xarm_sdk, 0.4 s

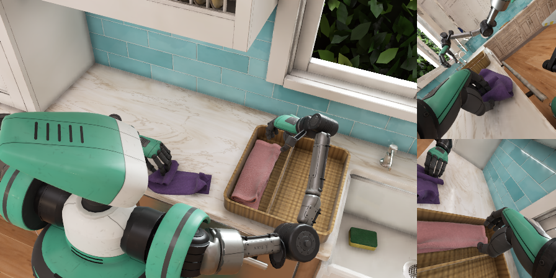R 562 -299 1064, 9 15 -99, 48 86 17, 44, tips 15 17 124, 21 77 125, 4 76 126, -12 77 121, -27 78 109. L 391 47 937, -3 -44 -90, 7 90 -44, 22, tips 16 -26 124, 21 -63 126, 4 -64 126, -12 -64 122, -28 -69 109. Base. Camera -384 -431 2030, 65 25 -72, 39 -92 2
right.set_servo_cartesian([562.3, -298.9, 1064.2, 170.3, 0.2, 150.5])
right.set_gripper_position(393)
right.move_thumb(15.0, 17.3, 124.3)
right.move_index(20.7, 76.8, 125.2)
right.move_middle(4.2, 76.5, 125.7)
right.move_ring(-12.4, 76.8, 121.3)
right.move_little(-27.4, 78.5, 109.4)
left.set_servo_cartesian([391.0, 47.2, 937.3, -154.0, 0.1, 175.4])
left.set_gripper_position(195)
left.move_thumb(15.6, -26.2, 123.9)
left.move_index(20.9, -62.8, 125.8)
left.move_middle(3.9, -63.8, 125.5)
left.move_ring(-12.5, -63.8, 121.6)
left.move_little(-27.6, -68.8, 109.4)
base.move(0.0, 0.0, 0.0)

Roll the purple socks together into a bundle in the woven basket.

right.set_servo_cartesian([562.6, -299.1, 1063.9, 170.3, 0.2, 150.5])
right.move_thumb(14.9, 16.9, 124.2)
right.move_index(21.0, 77.4, 125.1)
right.move_middle(4.5, 76.9, 125.3)
right.move_ring(-12.4, 76.9, 121.3)
right.move_little(-27.3, 78.7, 109.3)
left.set_servo_cartesian([390.3, 41.0, 933.1, -154.0, 0.1, 175.5])
left.set_gripper_position(56)
left.move_thumb(15.0, -33.6, 124.5)
left.move_index(20.9, -52.1, 126.0)
left.move_middle(3.8, -54.7, 125.7)
left.move_ring(-12.5, -55.8, 121.7)
left.move_little(-27.6, -59.7, 109.4)
